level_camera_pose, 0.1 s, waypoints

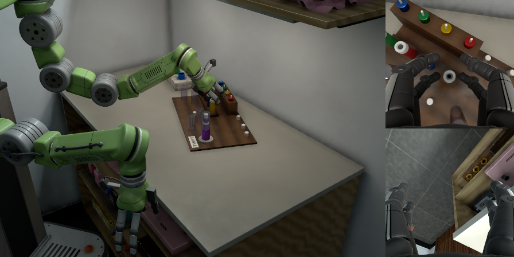R -143 716 724, 0 100 0, 28 0 96, 126, tips 18 -74 147, 18 74 147, -18 74 147, -18 -74 147. L 80 676 1385, 45 80 40, 66 0 -75, 32, tips 18 24 147, 18 -24 147, -18 -24 146, -18 24 147. Base. Camera 1556, 0 51 86, 100 1 0
R464679431500600500528500596126t500500500i500500500m500500500r500500500 L520669596545580540566500425032t500500500i500500500m500500500r500500500 B500500500

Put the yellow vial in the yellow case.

L520669596545580539566499425016t500492500i500508500m500508500r500492500
